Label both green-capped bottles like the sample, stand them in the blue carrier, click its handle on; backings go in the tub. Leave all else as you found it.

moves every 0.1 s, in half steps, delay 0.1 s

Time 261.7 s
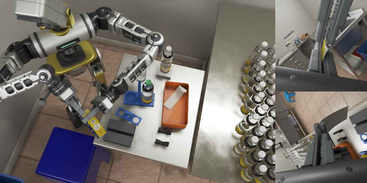C565 R446756345557564449452577543005e348740356 L446760338433500426452577543002e524763438

R499498506
R503496510
R510498513
R512500514
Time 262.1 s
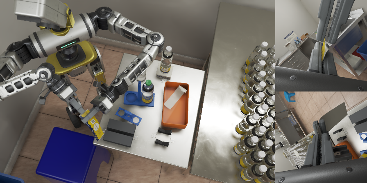C565 R447755347557564449452576543005e349739357 L446760338433500426452577543002e524763438

R512500514
R510500511
R509500509
hold
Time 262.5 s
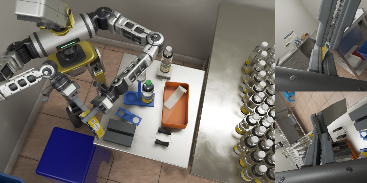C565 R450755350557564449452576543005e351738357 L446760338433500426452577543002e524762438

hold
hold
hold
hold
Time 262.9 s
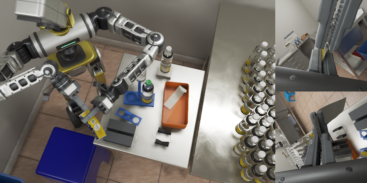C565 R450755350557564449452576543005e352738357 L446760338433500426452577543002e524763438

hold
hold
hold
hold
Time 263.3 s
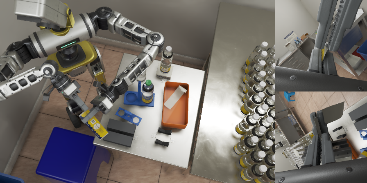C565 R450755350557564449452576543005e352738357 L446760338433500426452577543002e524763438

hold
hold
hold
hold
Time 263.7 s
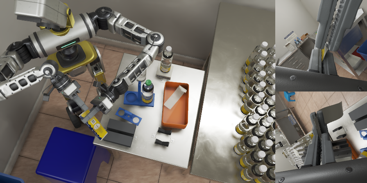C565 R450755350557564449452576543005e352738357 L446760338433500426452577543002e524763438

hold
hold
hold
hold
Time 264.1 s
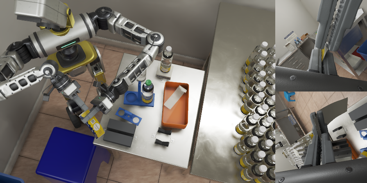C565 R450755350557564449452576543005e352738357 L446760338433500426452577543002e524763438

hold
hold
hold
hold
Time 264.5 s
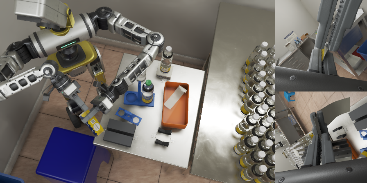C565 R450755350557564449452576543005e352738357 L446760338433500426452577543002e524763438

hold
hold
hold
hold
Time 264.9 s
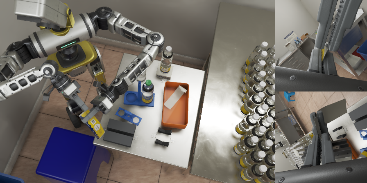C565 R450755350557564449452576543005e352738357 L446760338433500426452577543002e524763438

hold
hold
hold
hold
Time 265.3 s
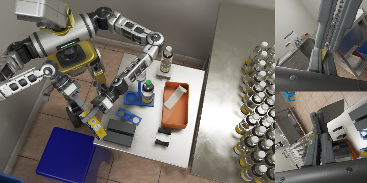C565 R450755350557564449452576543005e352738357 L446760338433500426452577543002e524763438

hold
hold
hold
hold
